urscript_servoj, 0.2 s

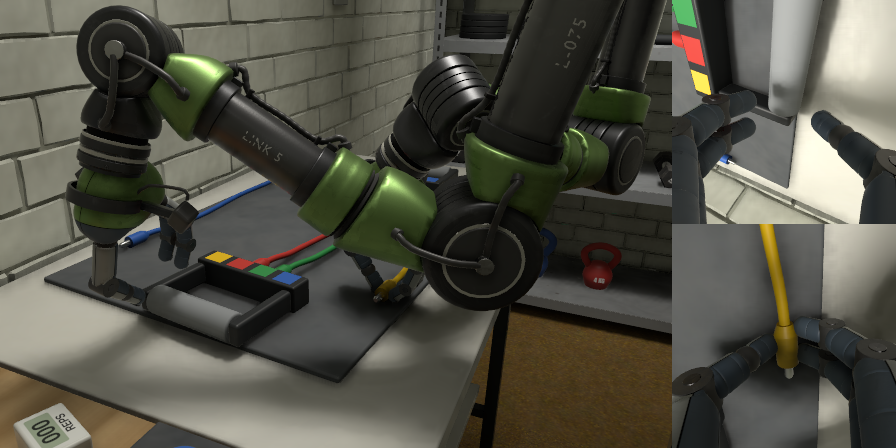R joints -70 6 108 -37 -96 -122, 292 161 25, 0 0 -100, -100 -2 0, 11, tips 0 -13 144, 12 16 147, -12 15 146. L joints 23 8 116 -12 -109 -116, 481 349 72, 16 -41 -90, 5 91 -41, 42, tips 0 30 145, 12 -29 147, -12 -29 146. Torso joints 588. Base. Camera 34 751 349, 45 -81 -36, -87 -49 1
servoj([-1.2150, 0.1076, 1.8903, -0.6439, -1.6779, -2.1208]) # right
rq_move(233) # right
set_thumb([0.000, -0.013, 0.144]) # right
set_index([0.012, 0.016, 0.147]) # right
set_middle([-0.012, 0.015, 0.146]) # right
servoj([0.4045, 0.1368, 2.0236, -0.2017, -1.9028, -2.0213]) # left
rq_move(170) # left
set_thumb([0.000, 0.030, 0.145]) # left
set_index([0.012, -0.029, 0.147]) # left
set_middle([-0.012, -0.029, 0.146]) # left
set_torso([0.588])
set_base([0.000, 0.000, 0.0000])

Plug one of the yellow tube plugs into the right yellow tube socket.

servoj([-1.1975, 0.1327, 1.9292, -0.6420, -1.7164, -2.1697]) # right
rq_move(254) # right
set_thumb([0.000, 0.022, 0.120]) # right
set_index([0.012, -0.017, 0.129]) # right
set_middle([-0.012, -0.017, 0.129]) # right
servoj([0.4044, 0.1367, 2.0250, -0.2018, -1.9039, -2.0214]) # left
rq_move(169) # left
set_index([0.012, -0.030, 0.146]) # left
set_middle([-0.012, -0.030, 0.146]) # left
set_base([0.000, 0.000, 0.0001])
